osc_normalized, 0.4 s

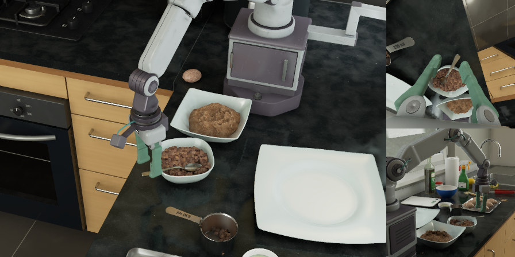R 492 -177 102, 1 4 -100, -65 -76 -4, 40. Camera 1384 156 986, -75 -20 -64, -27 96 2

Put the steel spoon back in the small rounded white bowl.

[0.001, -0.002, 0.250, 0.000, 0.000, 0.000, 0.20]
